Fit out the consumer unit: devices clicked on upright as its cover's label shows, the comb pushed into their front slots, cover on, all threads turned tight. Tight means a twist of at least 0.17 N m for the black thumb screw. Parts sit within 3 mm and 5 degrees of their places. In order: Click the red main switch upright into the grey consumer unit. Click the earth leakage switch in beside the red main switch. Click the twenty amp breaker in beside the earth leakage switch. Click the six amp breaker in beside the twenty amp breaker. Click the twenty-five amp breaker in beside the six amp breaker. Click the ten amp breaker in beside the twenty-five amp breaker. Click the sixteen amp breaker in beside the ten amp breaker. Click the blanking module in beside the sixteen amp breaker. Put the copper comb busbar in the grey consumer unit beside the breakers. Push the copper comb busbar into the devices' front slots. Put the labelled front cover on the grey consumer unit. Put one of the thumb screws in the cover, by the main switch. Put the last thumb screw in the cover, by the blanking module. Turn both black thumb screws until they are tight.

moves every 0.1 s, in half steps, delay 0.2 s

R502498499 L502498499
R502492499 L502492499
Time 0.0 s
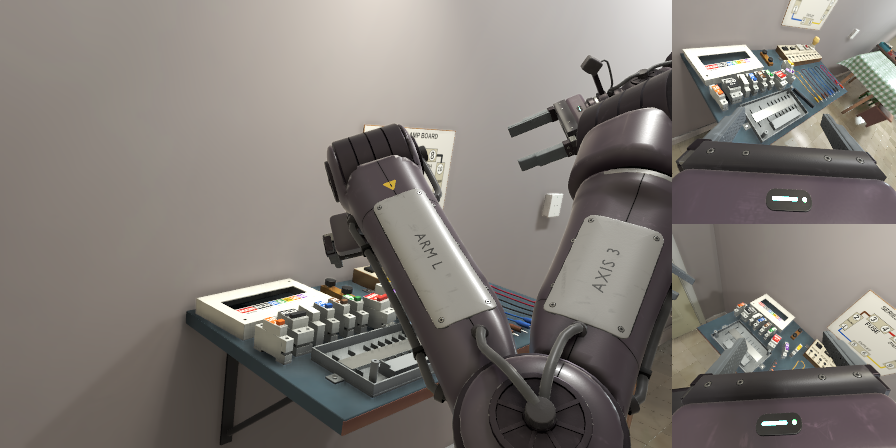C513 R581515504418551527506460592110e703510502 L523553449516549586594466502110e536549327

R502478499e498482501 L502478499e497482502
R503464498e500464500 L502464499e500464500
R503454498e500456500 L503454498e499454498
R503456498e498458501 L503456498e497456500
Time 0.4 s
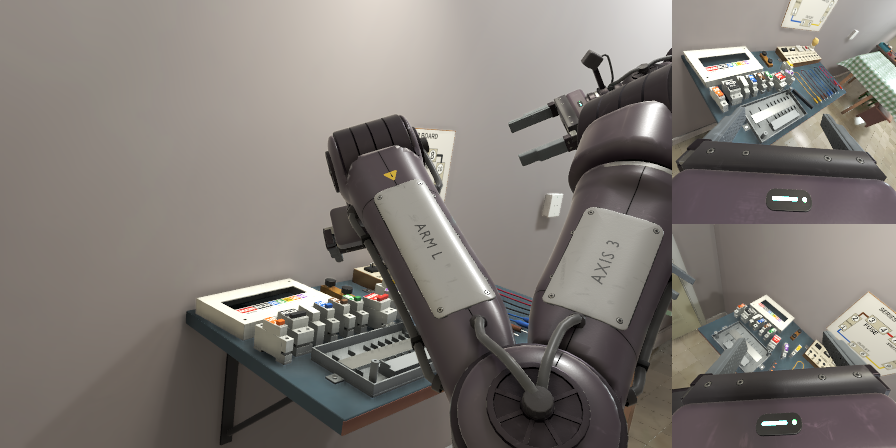C513 R581512504418551527506460592110e702508503 L522550449516549586594466502110e536547327

R502466499e502464499 L502466499e500462500
R502484499e502480499 L502482499e500478500
hold
hold
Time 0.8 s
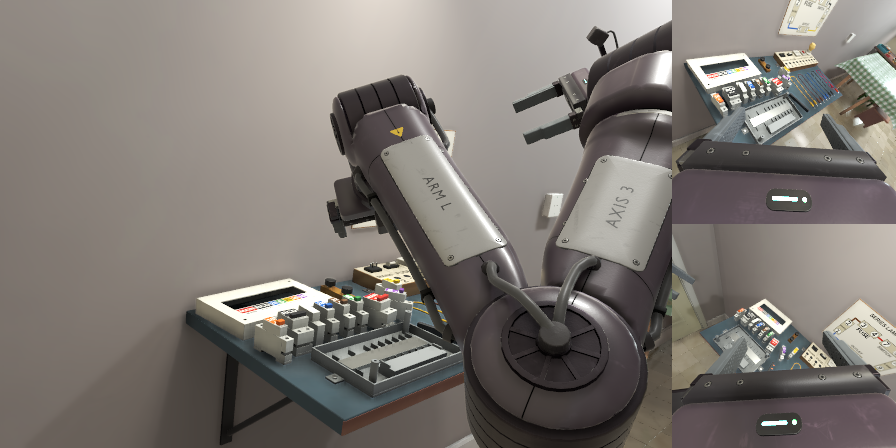C513 R581504504418551527506460592110e702499503 L523542449516549586594466502110e536538327

hold
hold
hold
B505499503
B515498508
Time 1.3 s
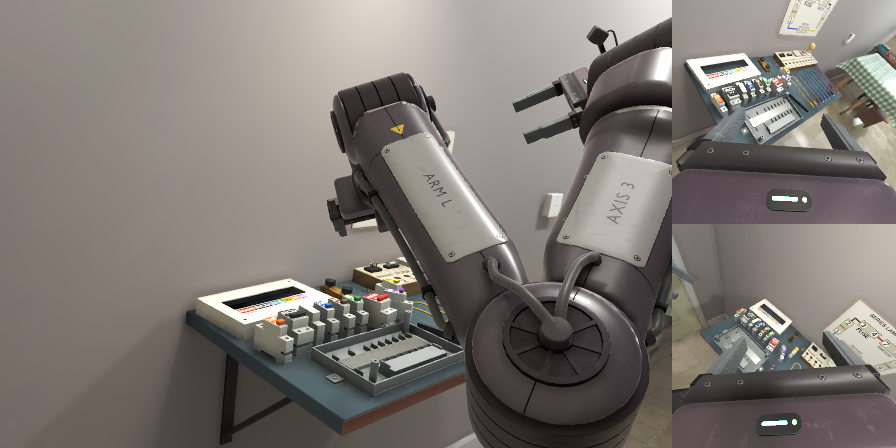C513 R581504504418551527506460592110e703498502 L523542449516549586594466502110e536537327

B527497514
L495504507 B537496520
B544495524
B547494526
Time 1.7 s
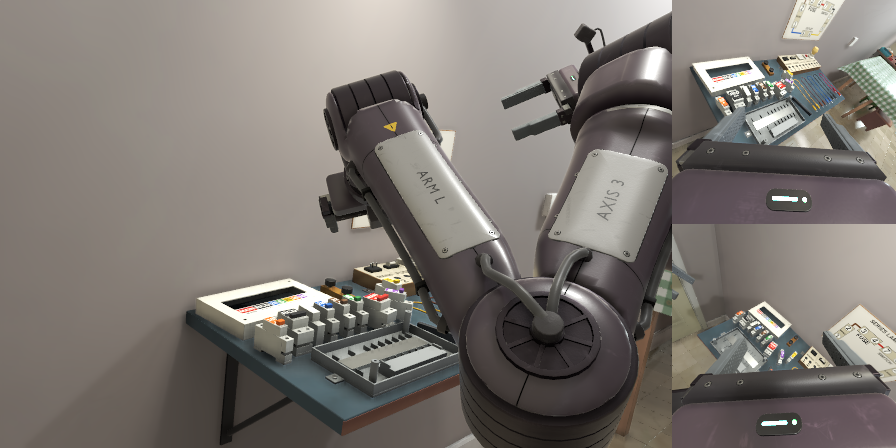C513 R577503507418551526504460591110e697498509 L519541451514549586594466504110e535537330

B547495525
R505496493 B543495523
B535496519
B526497515
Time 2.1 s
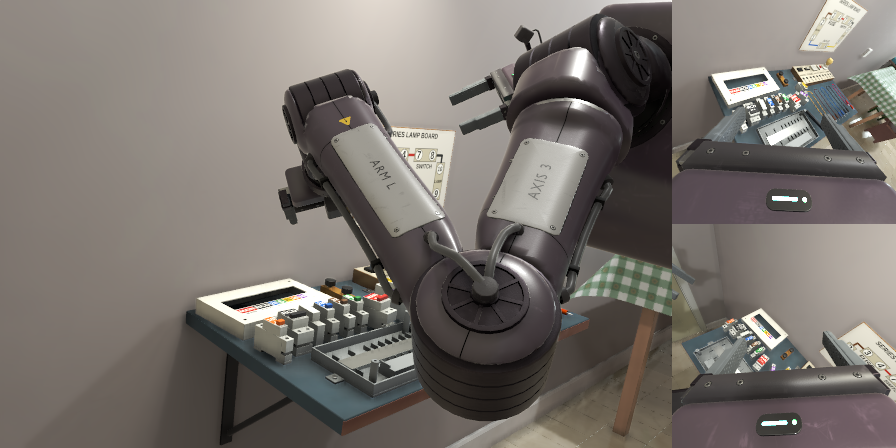C513 R555504524416551518496461592110e678498532 L503542463506550587593466513110e530537341

B514499508
hold
hold
hold
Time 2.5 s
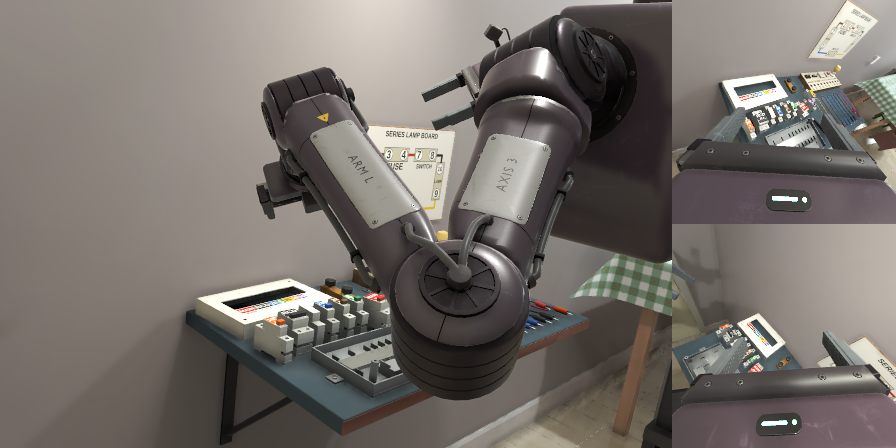C513 R545504530415551515492461592110e667498545 L495542467503550587593466516110e528538347

hold
hold
hold
hold
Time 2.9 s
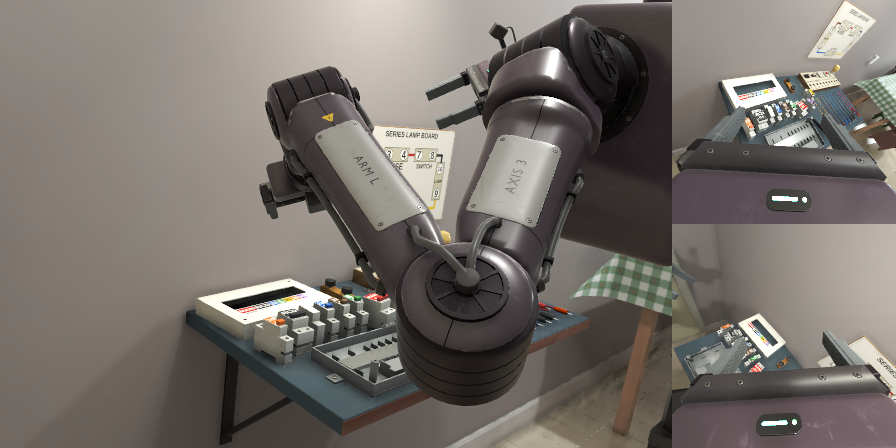C513 R546504529415551515493460591110e667498545 L496542466503549587593466516110e527537347

hold
hold
hold
L502500503500500497460
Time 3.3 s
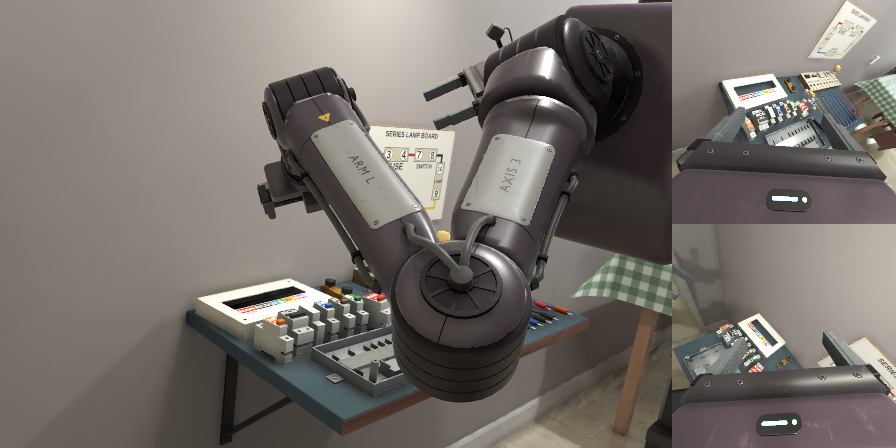C513 R546504529415551515493460591110e667498545 L496542466503549587593466516110e527537347

L506502511498500494460
L514504524497500487460
L523510538495500478500
L529518546489498470460
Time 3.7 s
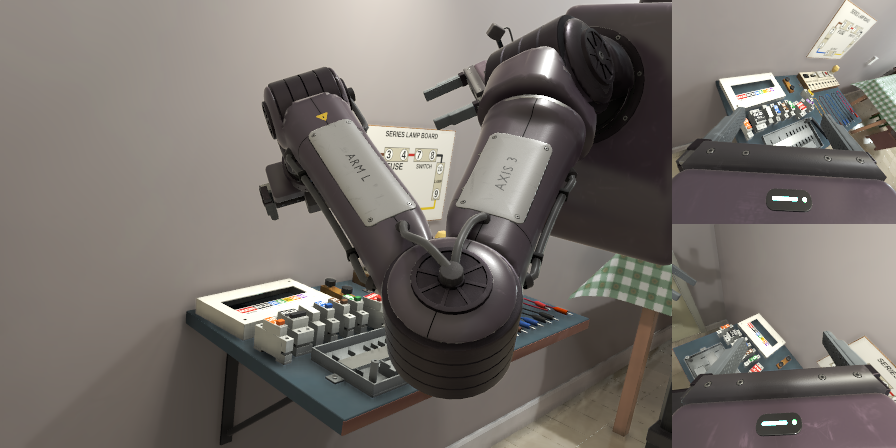C513 R546504529415551515493460591110e667498545 L497542468505550586591463516110e526537348

L532524549481494467473
L525532541477490468500
L518538532473488470500
L507544518470482475500
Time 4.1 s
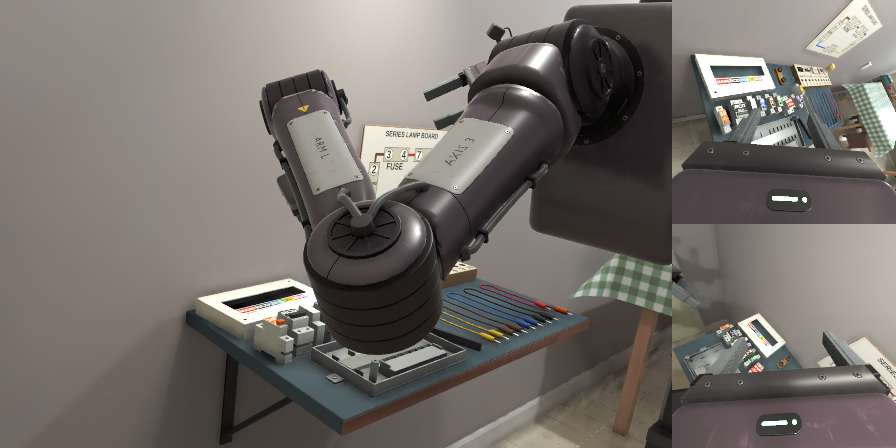C513 R546504529415551515493460591110e667498545 L503547479515557581580445524063e512533353

L495548504467476481500
L481550492465472485500
L467550481464466487500e466482535
L451550468467460491500e466456515
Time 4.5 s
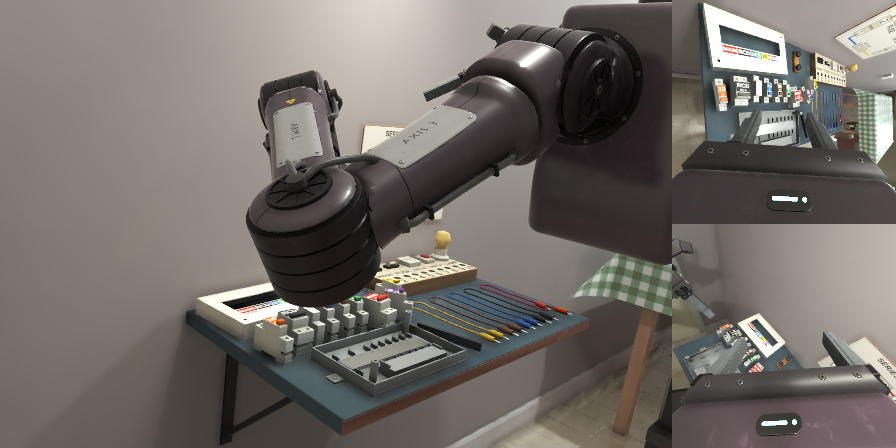C513 R546504529415551515493460591110e667498545 L503556482516569570566440545063e500529363

L437550456467454493500e468450505
L423546442469448497500e476452502
L414540431472444500500e483458495
L411532420474440503500e488458489
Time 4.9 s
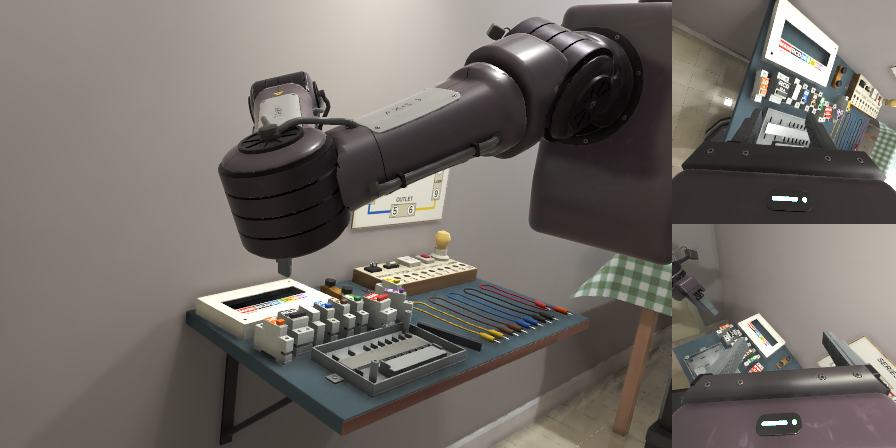C513 R546504529415551515493460591110e667498545 L493568476503585553544451576063e493521367

L411526415478440505500e496466488
L412520409481440505500
L419516408485442504500
L434508417489450506500
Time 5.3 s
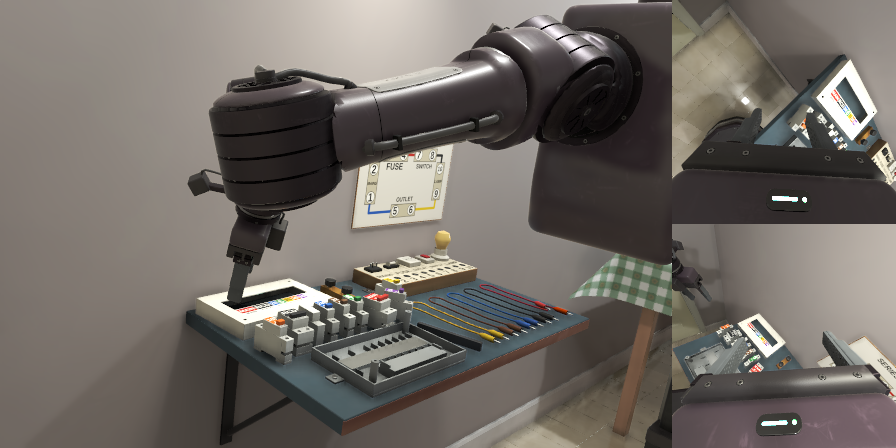C513 R546504529415551515493460591110e667498545 L473575460483593532505468595063e491511364

L451504432492460506500
L472502456495476504500
L488500479498488504500
hold
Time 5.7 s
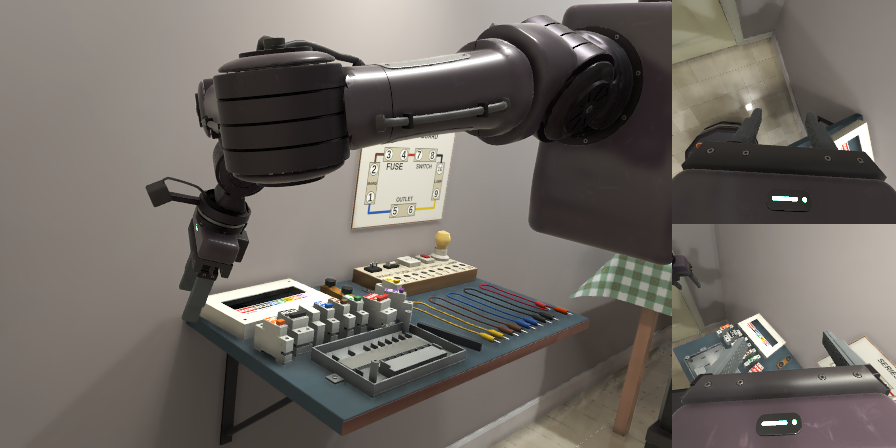C513 R546504529415551515493460591110e667498545 L457578442471595515470476592063e492506360

hold
hold
hold
hold
L504498499
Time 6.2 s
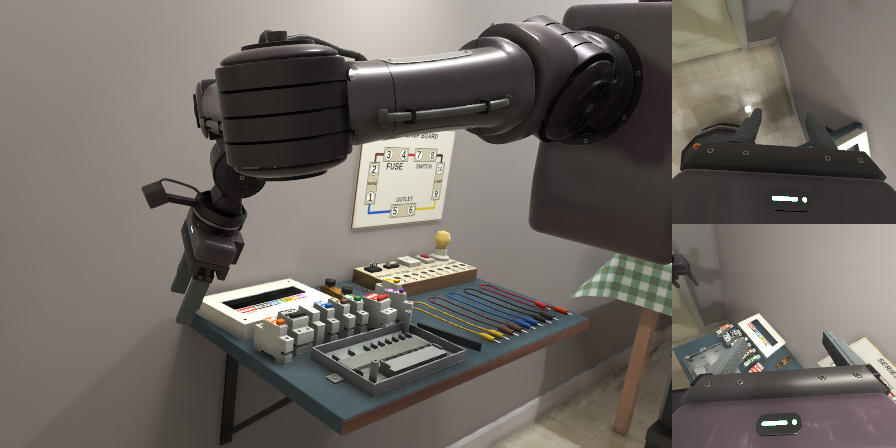C513 R546504529415551515493460591110e667498545 L456578440469594513465476591063e492505359

hold
L503498498
hold
hold
R502504499499498498460
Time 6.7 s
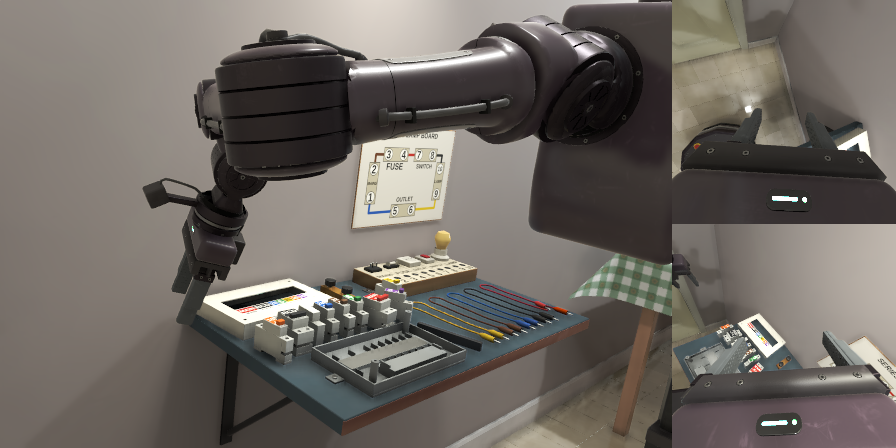C513 R546504529415551515493460591110e667498545 L456578439469594513465476591063e492505359

R499514498498494494460
R495538497497486487460
R489564496494478479460
R484590492492468468473
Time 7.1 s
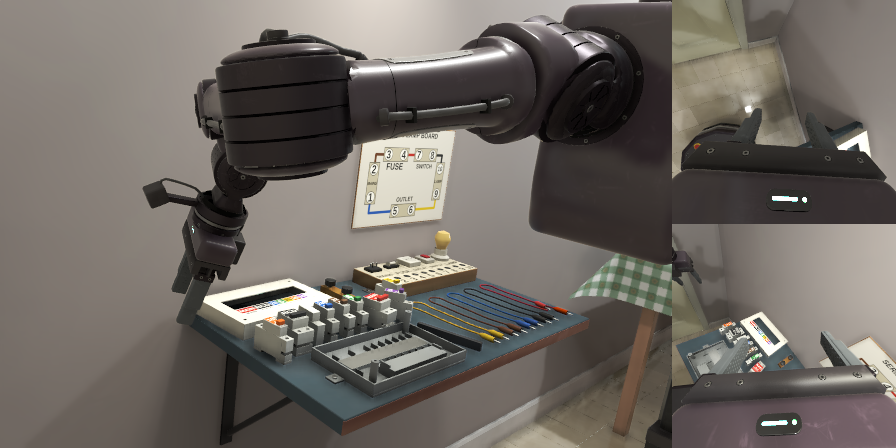C513 R545506529417554512488461591097e666499545 L456578439469594513465476591063e492504359

R480608491493462459500
R478618492493458457500e419502521
R481620492497456454500e412468522 L502498499
R485616494501456456500e404454518
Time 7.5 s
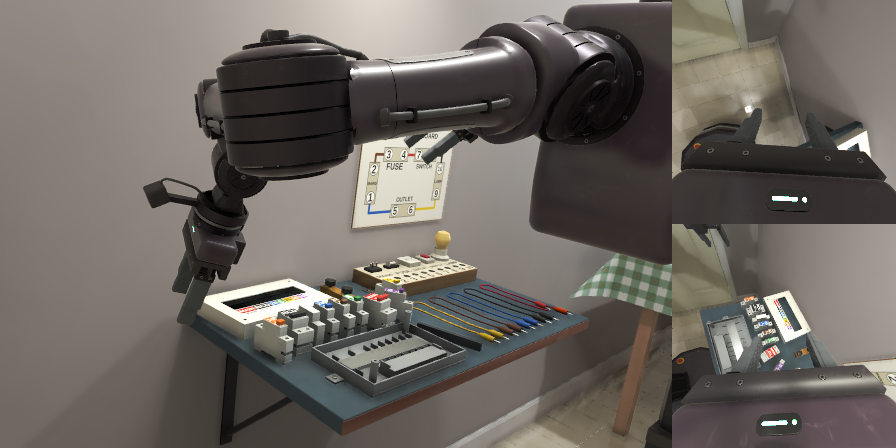C513 R541528527433573489457474586063e656504548 L456578440469594513465476591063e492505359

R486614496503460459500e393452511
R490616497505468465500e400460503
R494616502506474472500e411476494
R500612503505484483500e441504491
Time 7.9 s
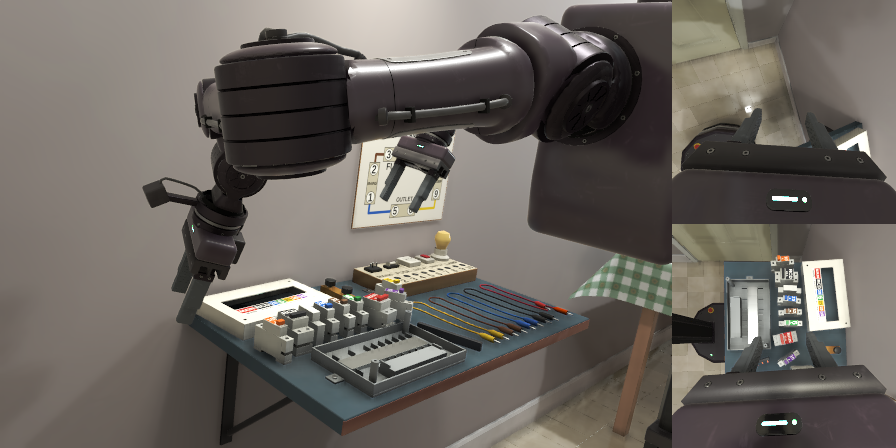C513 R537550527462589473429491570063e636495551 L456578440469594513465476591063e492504359

R503606500502494493500e462524494
R506592501e481534495
R504570502501500502500e491534495
R504544499
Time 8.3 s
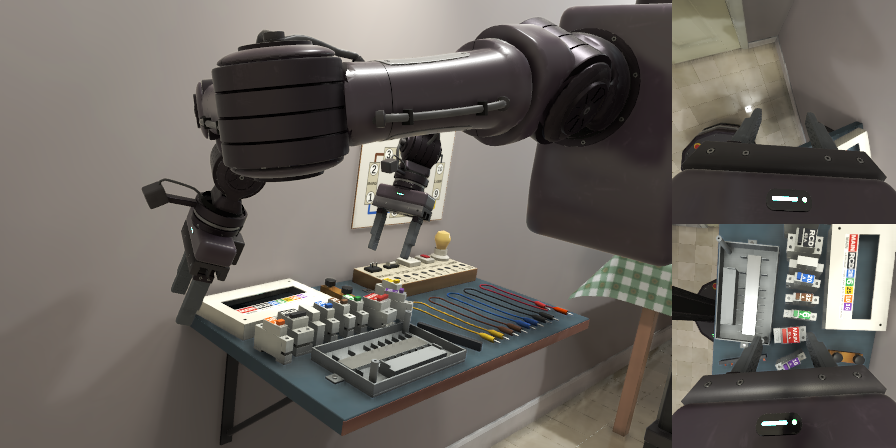C513 R535578527480594472419501559063e623495550 L456578439469594513465476591063e492505359

R503520498
hold
hold
hold
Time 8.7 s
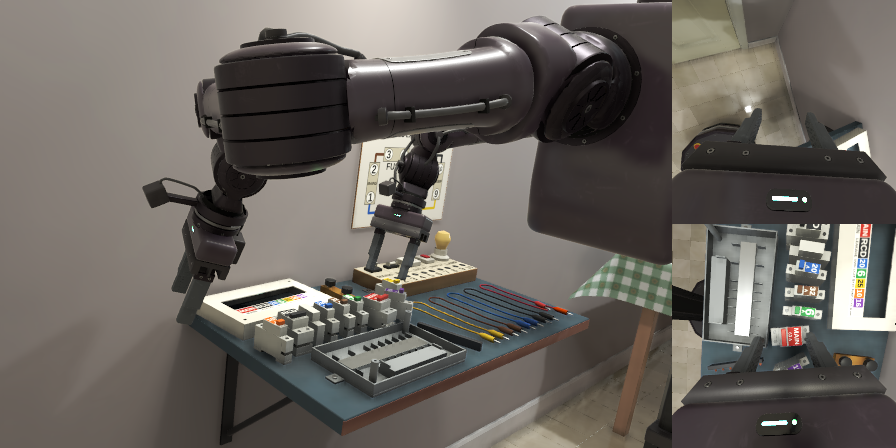C513 R536586527479594472419500559063e622500549 L456578439469594513465476591063e492504359

hold
hold
hold
R504496499
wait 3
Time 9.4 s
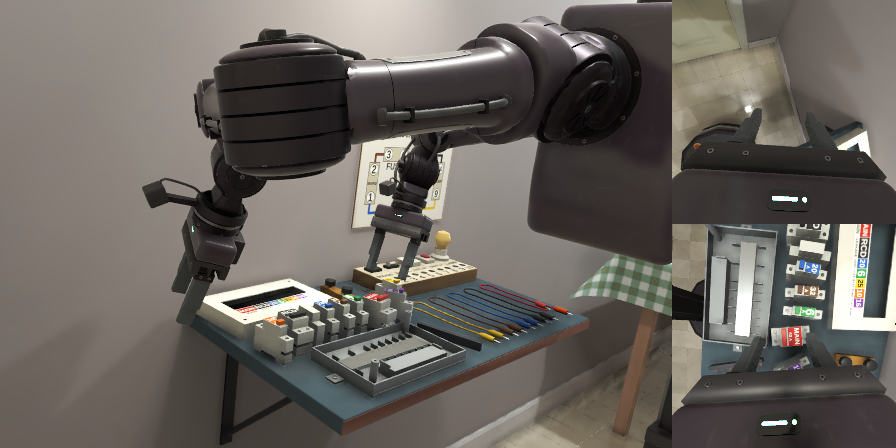C513 R536586527479594472419500559063e622500550 L456578439469594513465476591063e492504359

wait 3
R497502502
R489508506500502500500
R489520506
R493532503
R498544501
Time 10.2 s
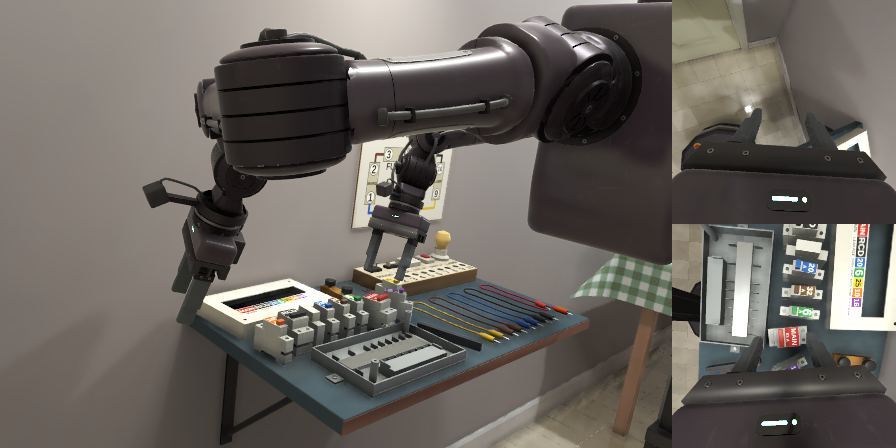C513 R534587528479594472420500560063e621500549 L456578439469594513465476591063e492504359

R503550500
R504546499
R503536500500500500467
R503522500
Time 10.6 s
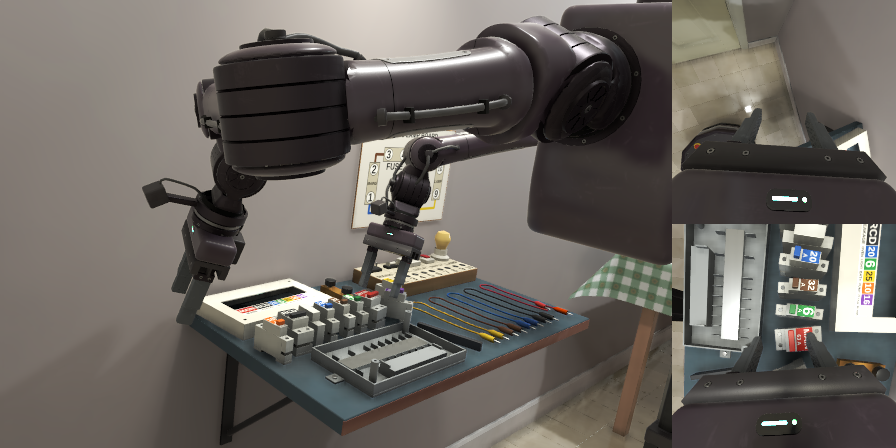C513 R533597528479594472420500560063e618504548 L456578439469594513465476591063e492504359

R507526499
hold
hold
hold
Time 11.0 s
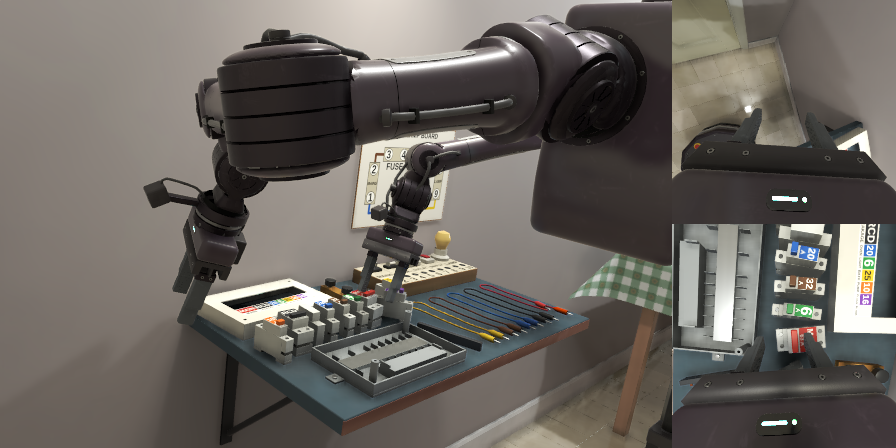C513 R532599529476593474420496560049e618506548 L456578439469594513465476591063e492504359

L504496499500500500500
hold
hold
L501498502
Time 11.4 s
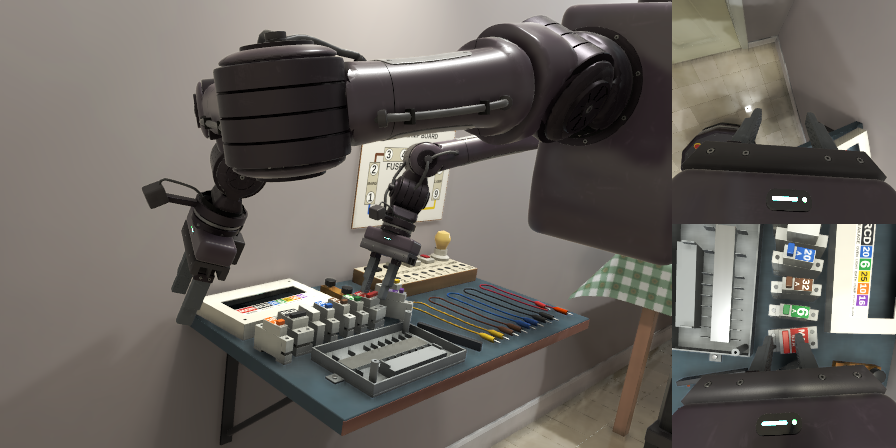C513 R531599529476593474420496560031e618506548 L456578439469594513465476591063e492505359

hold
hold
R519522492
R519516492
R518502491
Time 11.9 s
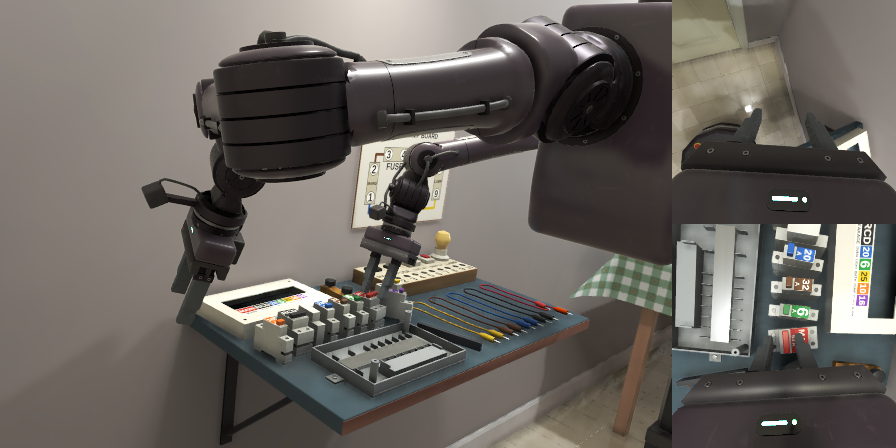C513 R531599529476593474420496560031e618506548 L456578439469594513465476591063e492505359

R515486493498500494533
R507474497
R500468500
R495478504499500498500
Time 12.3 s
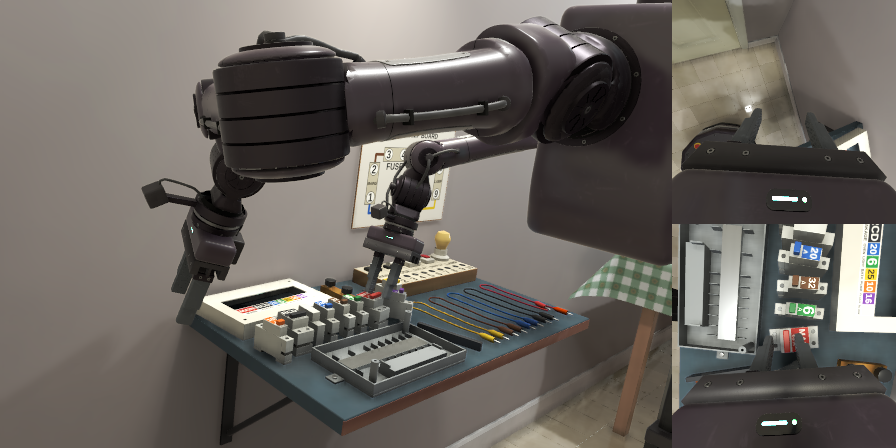C513 R533597528478594473420499560030e618505548 L456578440469594513465476591063e492505359

R488488507
R483496511
R482498512
R489500509
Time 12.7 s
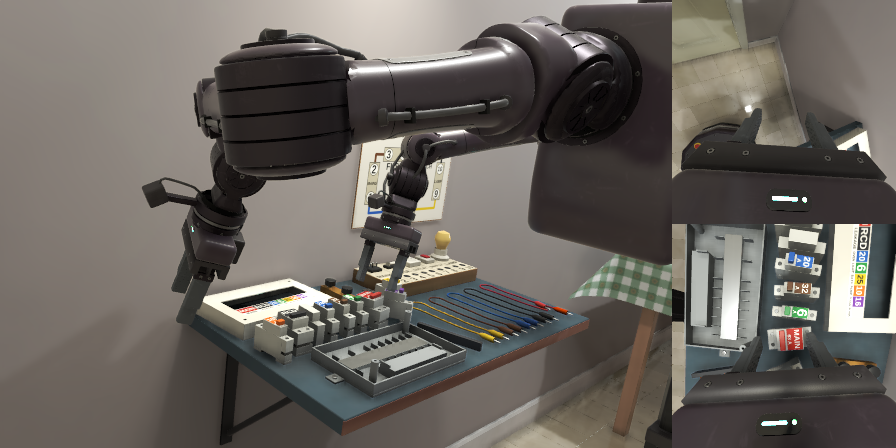C513 R531593529479594472420500560064e617503548 L456578439469594513465476591063e492504359

R495500504
hold
hold
hold
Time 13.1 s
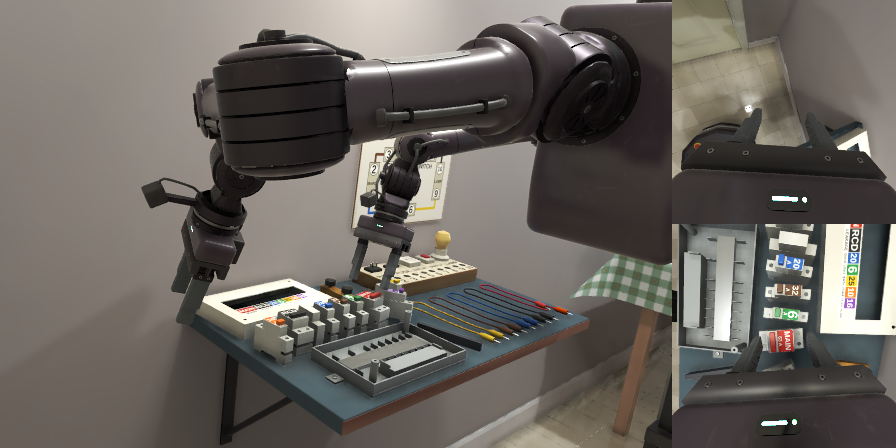C513 R528593531479594472420500560064e613503547 L456578440469594513465476591063e492504359

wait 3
R506502498
R509506495
R511516494500502500500
R509526495
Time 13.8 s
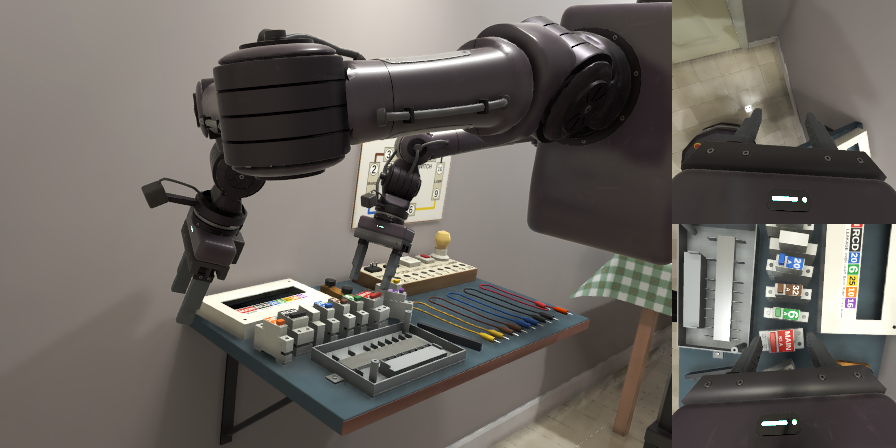C513 R528594531479594472420500560064e613503547 L456578439469594513465476591063e492504359

R506532498
R503530500500500500467
R503520500
R504510499
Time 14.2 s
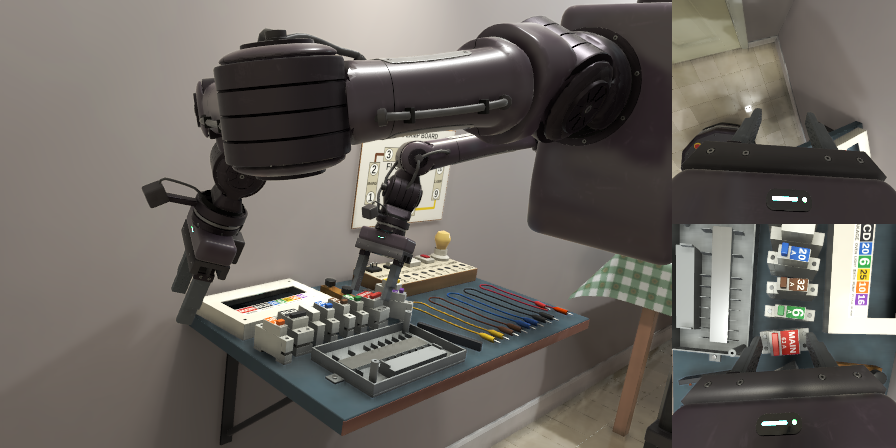C513 R530599530479594472420500561064e614506546 L456578439469594513465476591063e492504359

R504504499
hold
hold
hold
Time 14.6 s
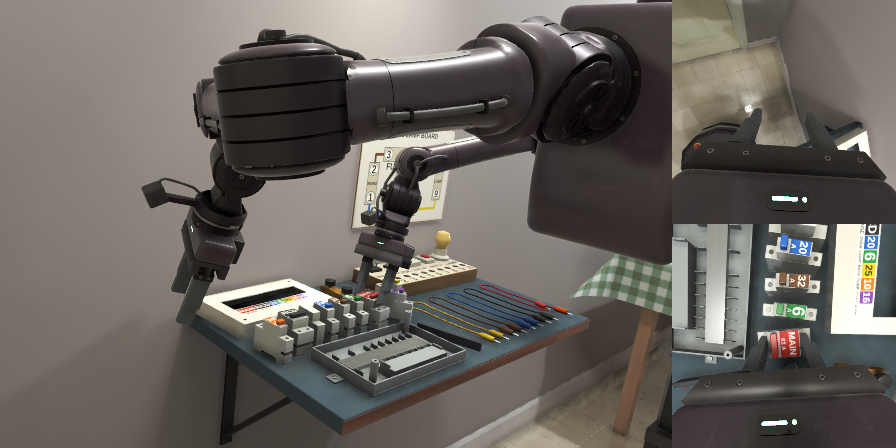C513 R530602530479594472421500561044e613507546 L456578439469594513465476591063e492504359

hold
R503492500
R503480500
R502450499
R502422496
R501402492
R500404477500502503500
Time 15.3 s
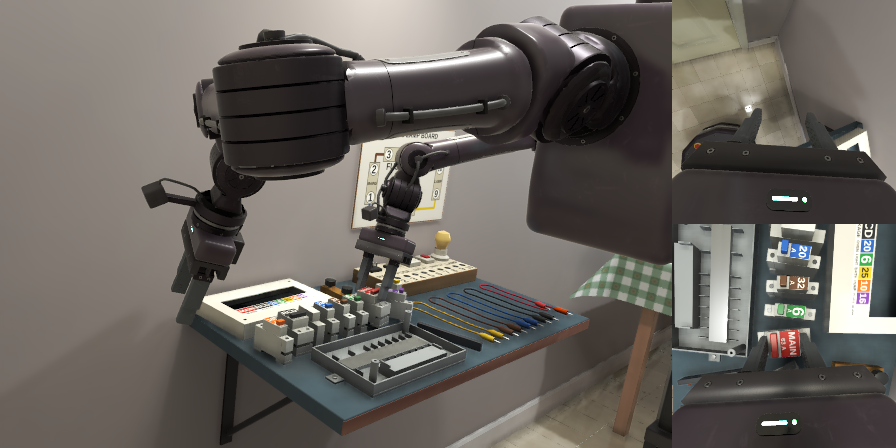C513 R530600530480594472421501561044e614505547 L456578440469594513465476591063e492504359

R496428450498506501500
R490456421498508501500
R486478396497510502500
R485492382495512504500
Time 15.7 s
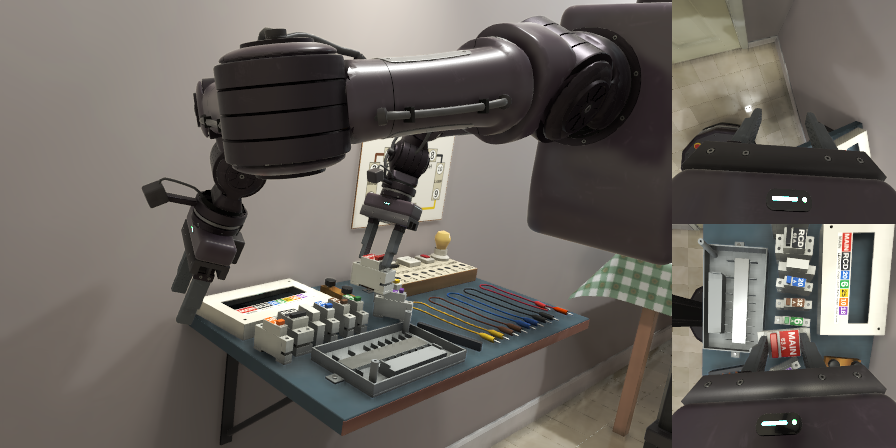C513 R529579525478594473422500562044e617498549 L456578440469594513465476591063e492504359

R487498378497512502500
R488500379497512502500
R489506396497512502500
R492512417497510502500
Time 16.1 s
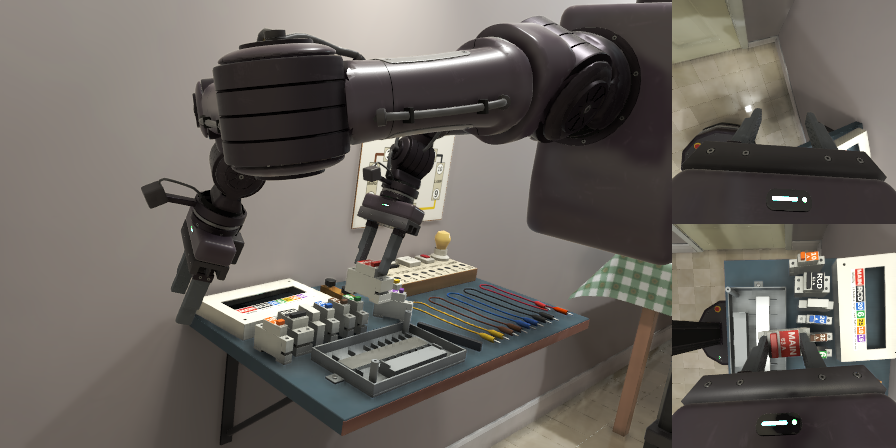C513 R525577503475593473427500568044e611501546 L456578439469594513465476591063e492504359

R496512447
R500506474498502501500
R502500493
hold
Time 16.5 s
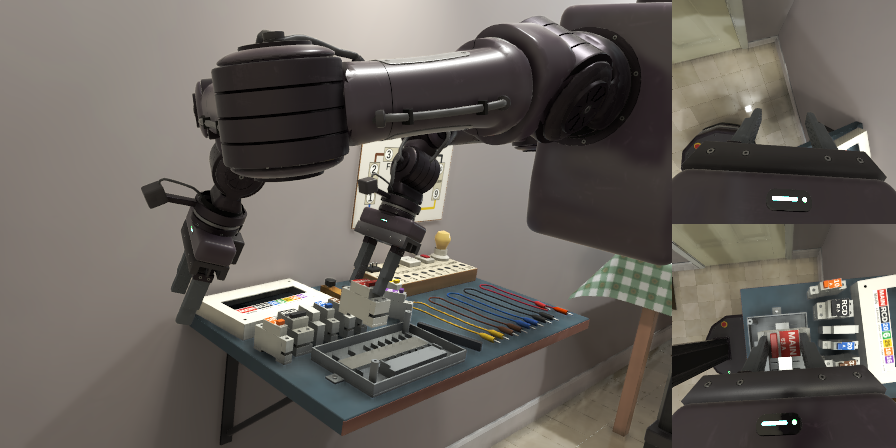C513 R522580481472592474432500574044e603506542 L456578439469594513465476591063e492505359

hold
hold
hold
R503502500
R502510499
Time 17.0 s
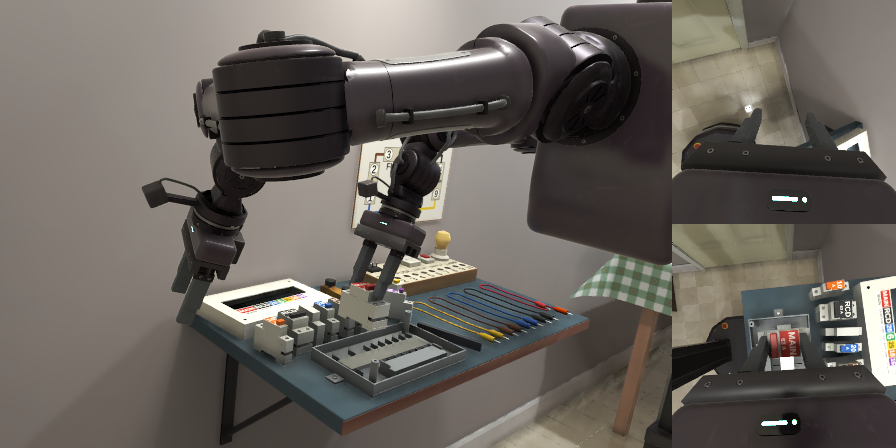C513 R522580480471592473433500574044e602507541 L456578440469594513465476591063e492505359

R503530498
R502546496501500502500
R500556497
R499552496
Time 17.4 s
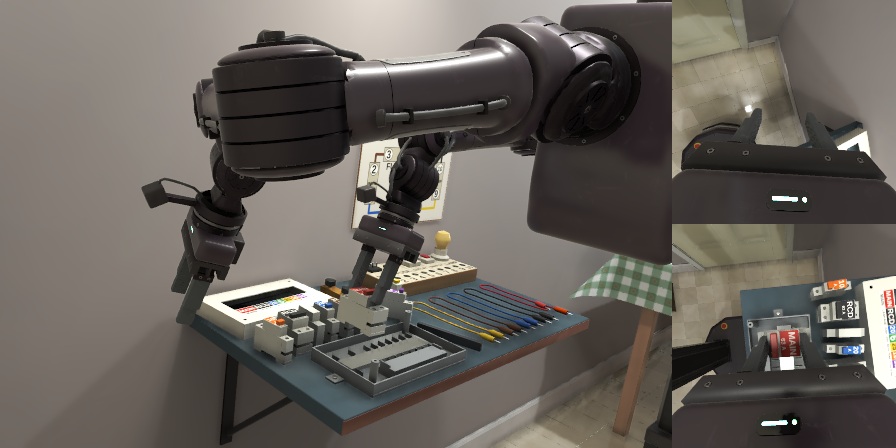C513 R522584480471592473433500574044e602508541 L456578439469594513465476591063e492504359

R502536499
R503516498
R504508499
R506506498
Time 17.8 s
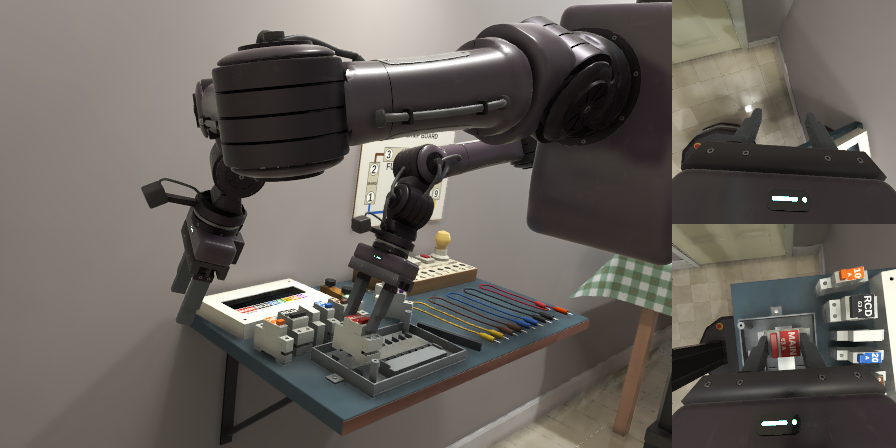C513 R521596479471592474433500574044e601514539 L456578439469594513465476591063e492505359

R507502499
R508498501
R507498502
R505500503
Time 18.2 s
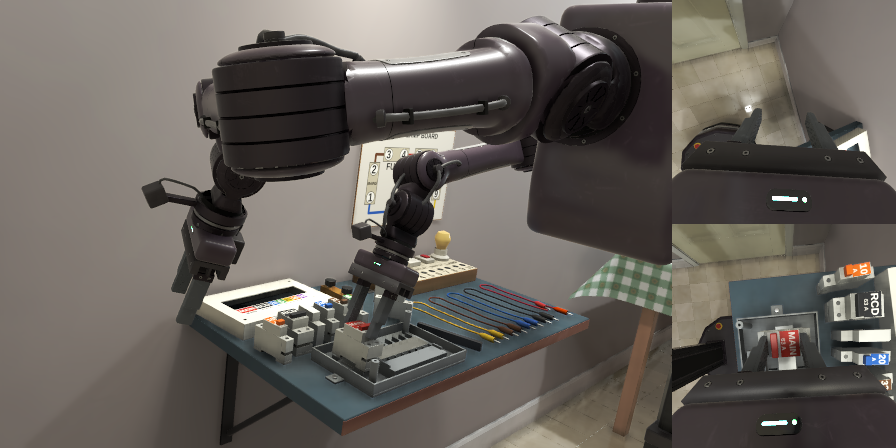C513 R522598479471592474433500574044e602515539 L456578439469594513465476591063e492505359

R503502500502500499500
R502502499505500496500
R502500499505500496500
hold
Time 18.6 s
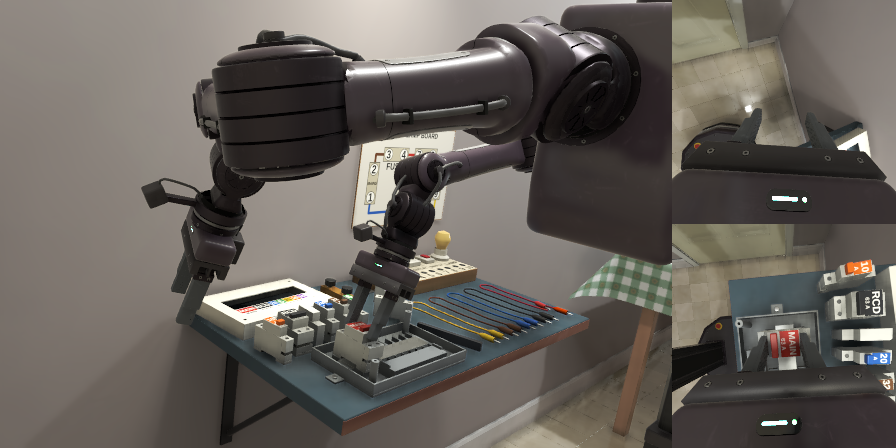C513 R522599479471592474433500574044e602515539 L456578439469594513465476591063e492505359

hold
hold
R502502499502500499500
R500510497502500496500
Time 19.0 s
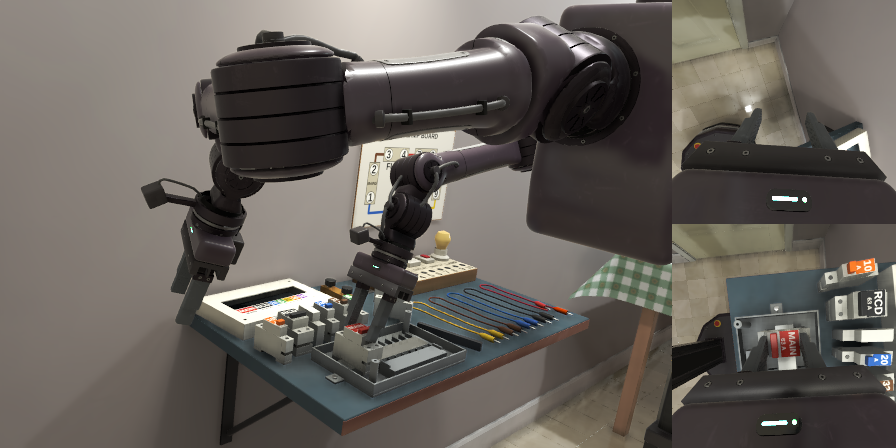C513 R522599479472593476433499574044e600515538 L456578439469594513465476591063e492505359

R502518499
R503526500502500499500
R503530500
R503534500
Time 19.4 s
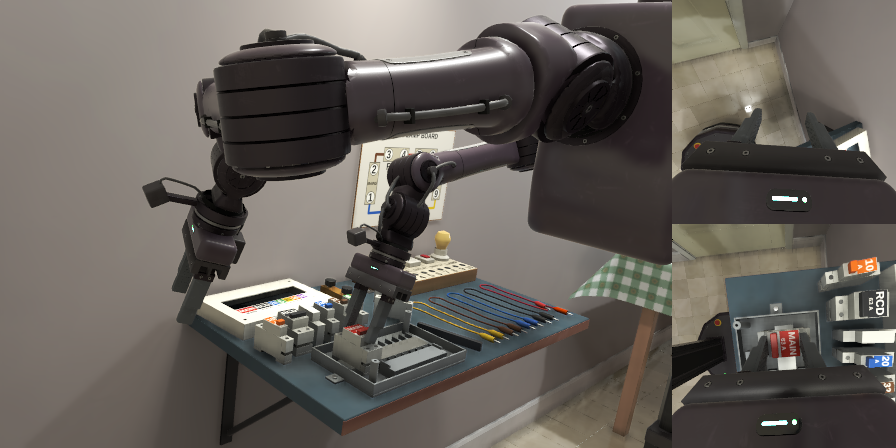C513 R522600479474594476433500574044e599515537 L456578439469594513465476591063e492504359

R503528500
R504524499503500500513
R504514499
R504506499
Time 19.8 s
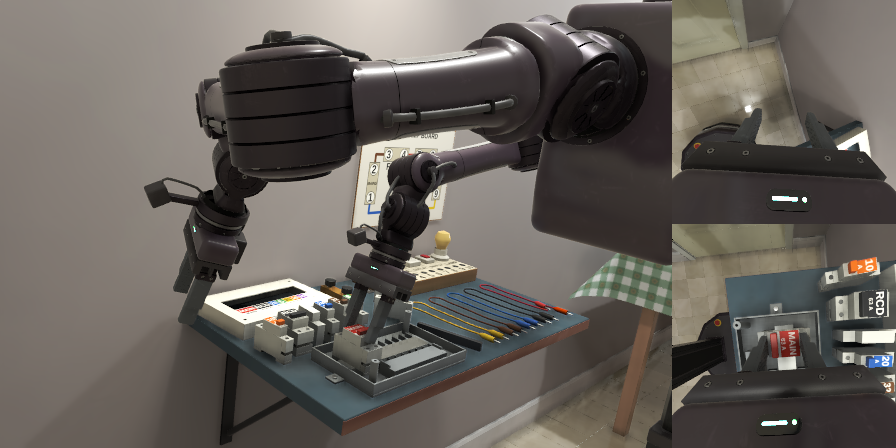C513 R522600479474594476433500574044e598515536 L456578439469594513465476591063e492505359

R504502499
R503500498
R504496499
hold
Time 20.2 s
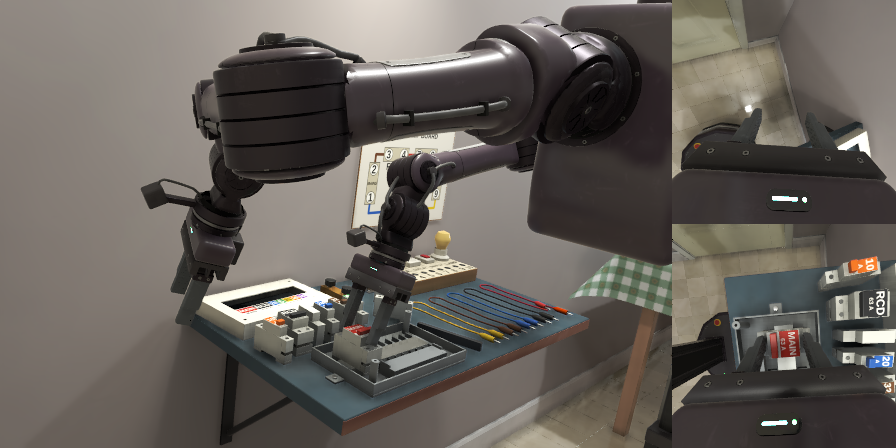C513 R521600479474594477433500574057e598515536 L455578440469594513465476591063e492505359

hold
R503498500
hold
hold
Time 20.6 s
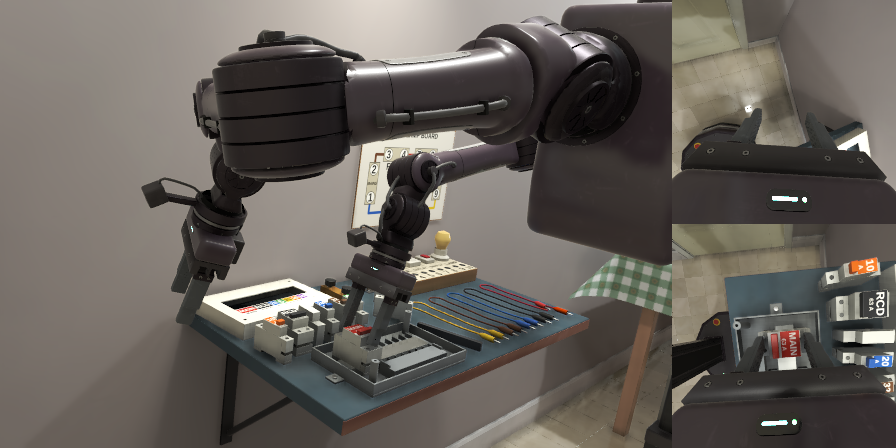C513 R522600479474594477433499574057e598515537 L456578439469594513465476591063e492505359

R503490500
R503478500
R495460504
R485446510498500501506
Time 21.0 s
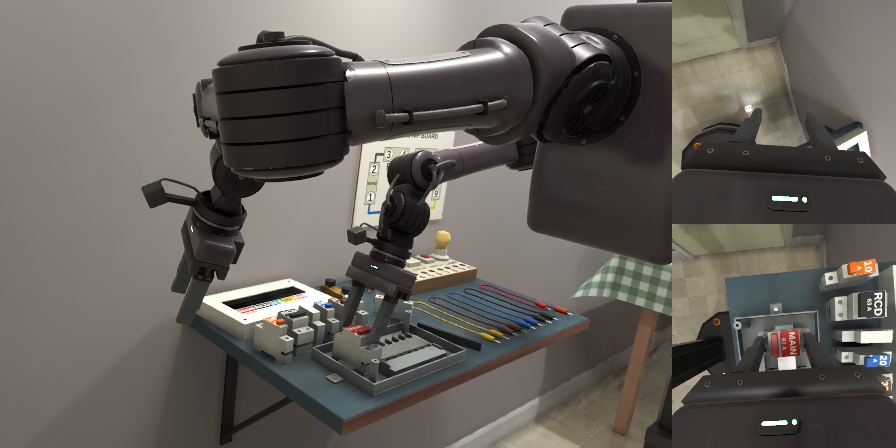C513 R522599479474594477433499574057e598515537 L456578439469594513465476591063e492505359

R462452520
R439468533498500501500
R418484542497500502500
R409496550495500504500
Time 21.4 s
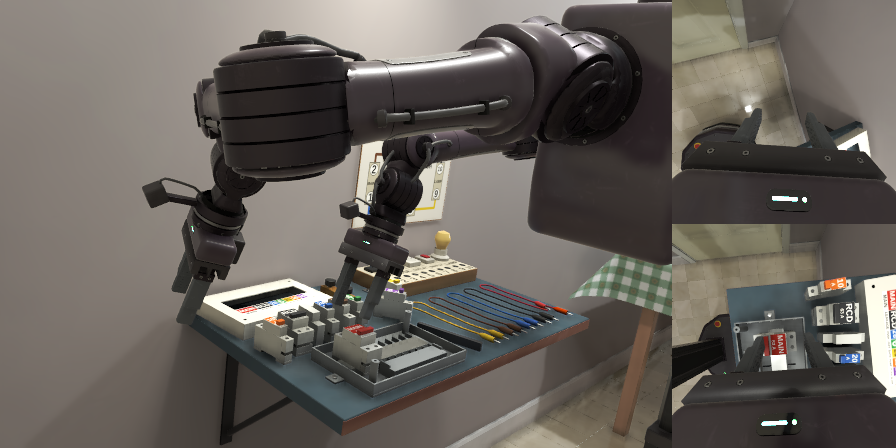C513 R515589482473594477433499574057e597510537 L456578439469594513465476591063e492505359

R418510545
R436522536498500504500
R461522521
R484518512
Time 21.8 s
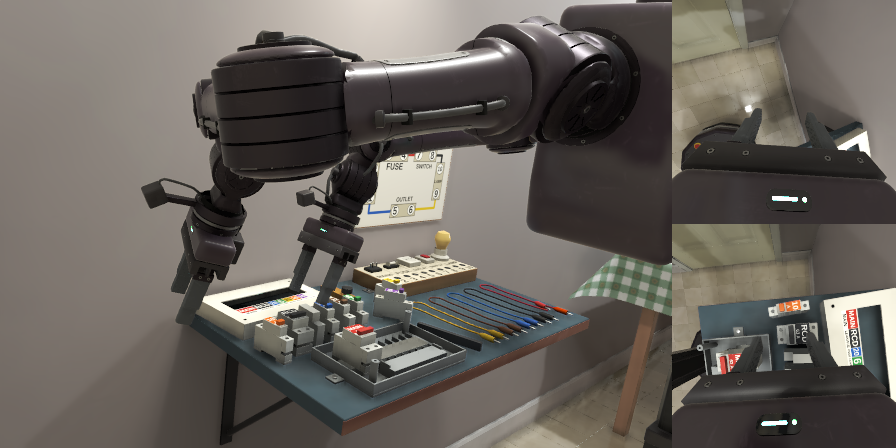C513 R498589491472593474433500574063e587507531 L456578440469594513465476591063e492505359

R498510504
hold
hold
hold
